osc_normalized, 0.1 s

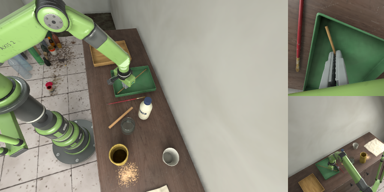R 466 -165 3, 7 1 -100, -20 98 0, 3. Camera 222 -518 666, 39 32 -86, 78 -62 12

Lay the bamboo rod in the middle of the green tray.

[0.000, 0.000, 0.000, 0.003, 0.006, 0.000, 1.00]
